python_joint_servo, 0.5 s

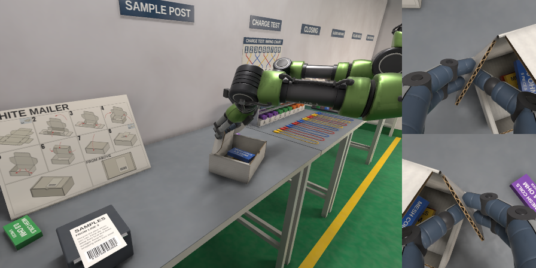R joints -1 10 80 50 -81 43, 628 -96 175, 58 25 -77, 46 -88 6, 0, tips 0 -10 143, 12 2 144, -12 11 145. L joints 6 4 88 50 -80 46, 606 165 176, 62 -15 -77, -31 -95 -6, 0, tips 0 10 143, 12 -1 144, -12 -11 145. Torso joints 829. Base. Camera 297 755 432, 51 -78 -37, -83 -55 0
right.servo_j([-0.013, 0.182, 1.394, 0.879, -1.413, 0.753])
right.gripper.move(0.000)
right.move_thumb(0.000, -0.010, 0.143)
right.move_index(0.012, 0.002, 0.144)
right.move_middle(-0.012, 0.011, 0.145)
left.servo_j([0.111, 0.077, 1.527, 0.870, -1.397, 0.803])
left.gripper.move(0.000)
left.move_thumb(0.000, 0.010, 0.143)
left.move_index(0.012, -0.001, 0.144)
left.move_middle(-0.012, -0.011, 0.145)
torso.move(0.829)
base.move(0.000, 0.000, 0.000)

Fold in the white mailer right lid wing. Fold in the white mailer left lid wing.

right.servo_j([-0.046, 0.044, 1.453, 1.132, -1.055, 0.889])
right.move_thumb(0.000, 0.004, 0.136)
right.move_index(0.012, -0.010, 0.138)
right.move_middle(-0.012, -0.001, 0.140)
left.servo_j([0.069, -0.055, 1.569, 1.115, -1.016, 0.933])
left.move_thumb(0.000, -0.005, 0.136)
left.move_index(0.012, 0.010, 0.138)
left.move_middle(-0.012, 0.003, 0.139)
